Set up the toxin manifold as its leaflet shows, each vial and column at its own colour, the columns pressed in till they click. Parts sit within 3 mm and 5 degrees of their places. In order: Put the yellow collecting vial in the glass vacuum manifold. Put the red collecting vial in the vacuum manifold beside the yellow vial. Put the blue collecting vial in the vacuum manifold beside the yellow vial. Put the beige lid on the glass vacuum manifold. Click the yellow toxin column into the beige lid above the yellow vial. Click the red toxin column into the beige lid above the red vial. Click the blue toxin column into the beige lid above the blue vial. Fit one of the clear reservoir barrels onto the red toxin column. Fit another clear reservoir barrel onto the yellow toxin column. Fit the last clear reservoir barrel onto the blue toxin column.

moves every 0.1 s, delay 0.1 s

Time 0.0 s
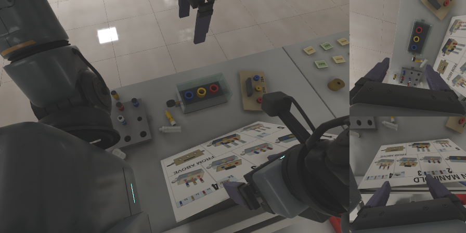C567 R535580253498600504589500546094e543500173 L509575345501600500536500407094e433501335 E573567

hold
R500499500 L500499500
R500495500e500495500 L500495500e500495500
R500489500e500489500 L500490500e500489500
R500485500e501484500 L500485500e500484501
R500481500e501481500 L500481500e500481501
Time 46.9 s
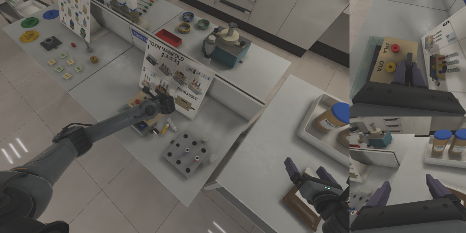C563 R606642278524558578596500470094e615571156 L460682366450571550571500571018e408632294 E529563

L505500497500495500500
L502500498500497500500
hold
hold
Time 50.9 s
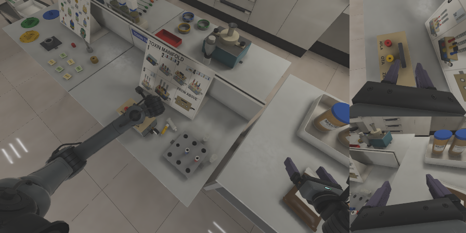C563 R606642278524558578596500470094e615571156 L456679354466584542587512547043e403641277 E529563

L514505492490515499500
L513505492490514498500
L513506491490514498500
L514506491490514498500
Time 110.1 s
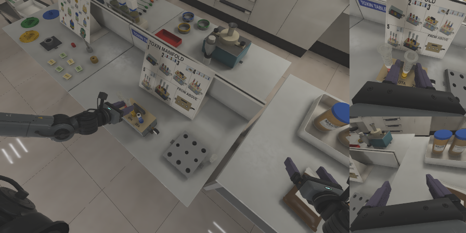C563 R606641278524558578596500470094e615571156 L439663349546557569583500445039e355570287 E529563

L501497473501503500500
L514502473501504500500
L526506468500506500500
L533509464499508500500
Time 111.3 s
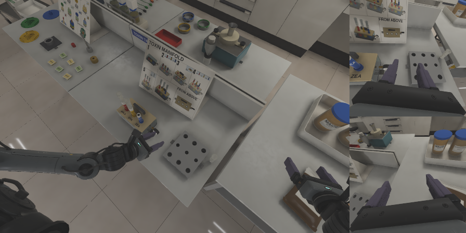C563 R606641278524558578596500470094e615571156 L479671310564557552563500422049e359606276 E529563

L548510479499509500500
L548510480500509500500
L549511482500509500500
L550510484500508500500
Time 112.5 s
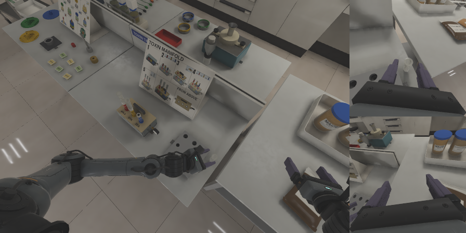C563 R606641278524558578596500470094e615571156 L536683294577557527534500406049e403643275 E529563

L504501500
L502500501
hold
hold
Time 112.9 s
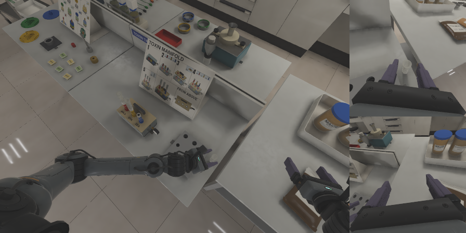C563 R606642278524558578596500470094e615571156 L538684293577558526532500405049e405643275 E529563

hold
L502506501500500500494
L505514502
L509521503
L510525503
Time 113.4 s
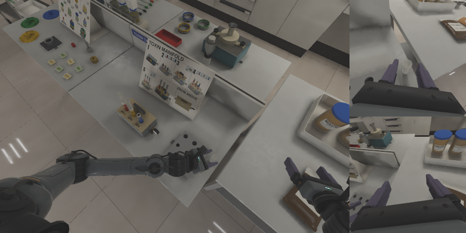C563 R606642278524558578596500470094e615571156 L539686294577558526532500405049e407644275 E529563

L510526503
L508523503
L506517502
L504512502
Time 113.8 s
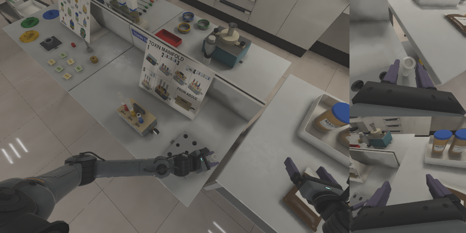C563 R606641278524558578596500470094e615571156 L544697295577558526532500405043e413646274 E529563

L502506501
hold
hold
L500500500500500501475
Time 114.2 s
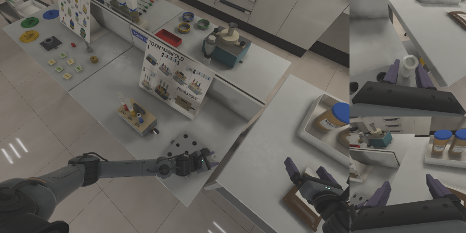C563 R606641278524558578596500470094e615571156 L545701296577557526532500405043e415646273 E529563

hold
hold
hold
hold
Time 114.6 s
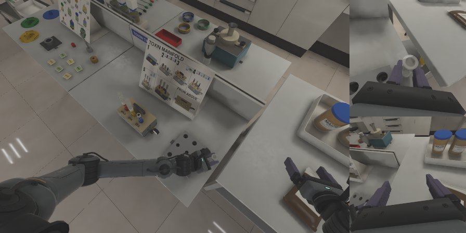C563 R606641278524558578596500470094e615571156 L545701296577558526532500405026e415646274 E529563

hold
hold
hold
L500500500500500500504
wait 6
L498491501
L495482503500499500500
L486474508500498500500e483495502
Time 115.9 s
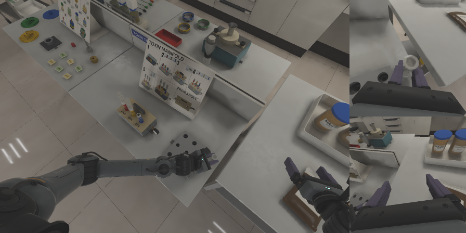C563 R606641278524558578596500470094e615571156 L544698296577558527533500405026e414646274 E529563

L477469512500497499500
L467471517500496500500
L461475521500495500500
L457478523500495500500
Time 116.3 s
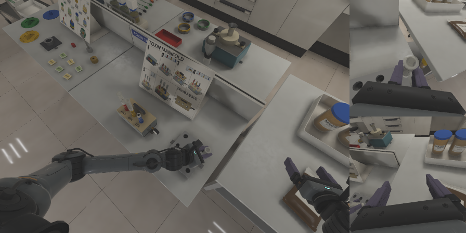C563 R606642278524558578596500470094e615571156 L533686302575558531538500407026e404642276 E529563

L455482523500495500500
L455483524500494500500
L455483524500494500500
L455484524500494500500
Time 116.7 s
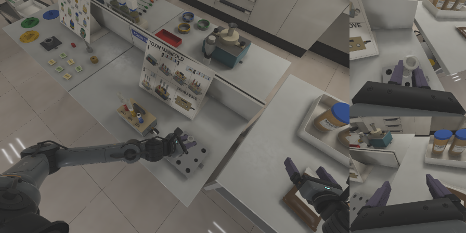C563 R606642278524558578596500471094e615571156 L513677312573558537545500411026e386632280 E529563

L455484524500495500500
L455483524500495500500
L455483524500494500500
L455483524500494500500
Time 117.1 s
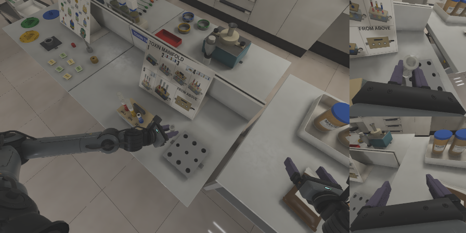C563 R606642278524558578596500471094e615571156 L492670323569558543553500415026e370617282 E529563

L455483524501494500500
L455484524501494500500
L455485523500495500500
L457487523500495500500
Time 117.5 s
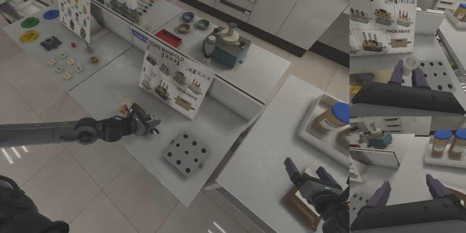C563 R606642278524558578596500471094e615571156 L472662333565558549560500420026e359595284 E529563

L461491521500495500500
L470494516500496500500
L478496512500497500500
L485498508
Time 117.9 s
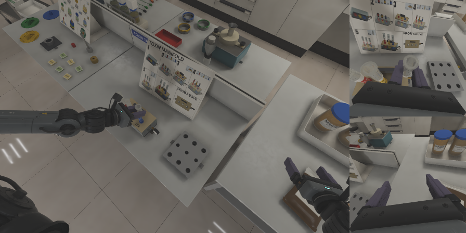C563 R606642278524558578596500470094e615571156 L457659341562558553565500424026e355574287 E529563

L490500504500499500500
L495500502
L498500501500499500500
hold
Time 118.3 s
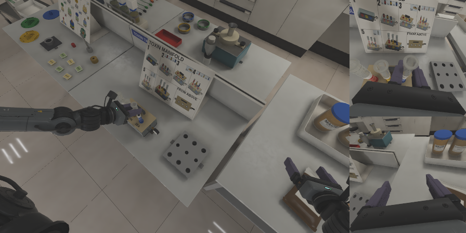C563 R606642278524558578596500470094e615571156 L453658343561558554566500425026e355568287 E529563

L500500500
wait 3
L500505500
L500511500
L500511500
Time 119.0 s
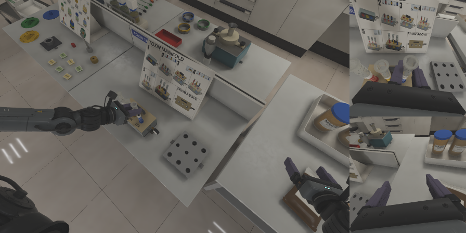C563 R606642278524558578596500470094e615571156 L453659343561558554566500425026e355569287 E529563

L500509500
L500509501
L500509500
L500506500
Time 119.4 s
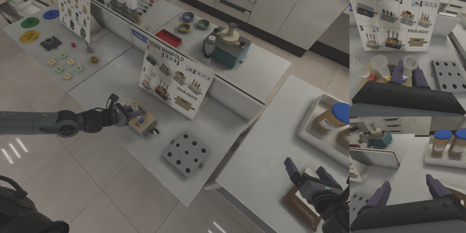C563 R606642278524558578596500470094e615571156 L453664343561558554566500425026e355575286 E529563

hold
hold
L500501500500500500513
hold
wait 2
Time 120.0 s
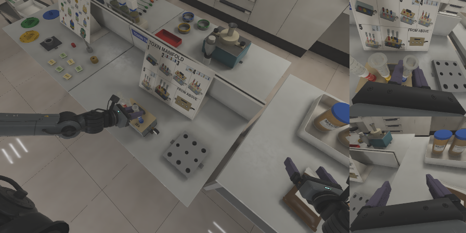C563 R606642278524558578596500470094e615571156 L453665343561558554566500425026e355576286 E529563

hold
L500500500
L499499499
L493496494
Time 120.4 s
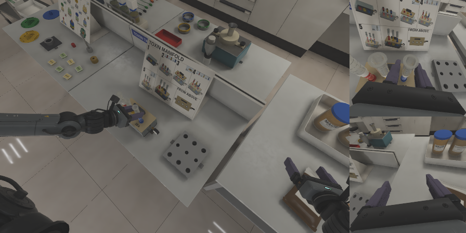C563 R606642278524558578596500470094e615571156 L453665343561558554566500425039e355576286 E529563

L486493488500500500540
L479490482500500500540
L474488476500500500540
L471489474500500500527
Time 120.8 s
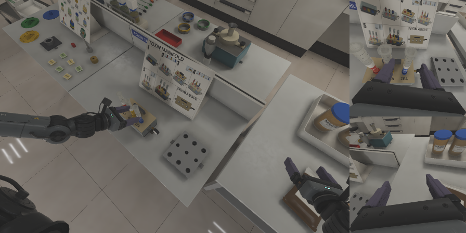C563 R606642278524558578596500470094e615571156 L446662337561558554566500425074e355566287 E529563

L471492475
L477495480
L485497486
L493498494
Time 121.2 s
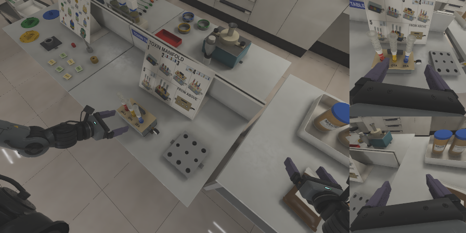C563 R606642278524558578596500470094e615571156 L435658327561558554566500425094e359551289 E529563

hold
hold
hold
hold
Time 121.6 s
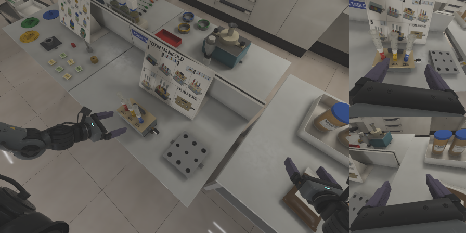C563 R606642278524558578596500470094e615571156 L434658326561558554566500425094e359550289 E529563

hold
hold
hold
hold
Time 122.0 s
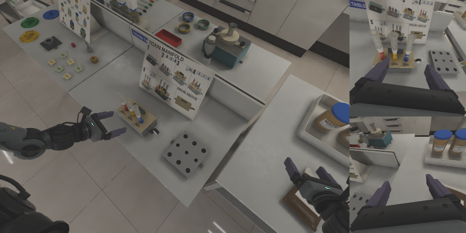C563 R606642278524558578596500470094e615571156 L434658326561558554566500425094e359550289 E529563

done
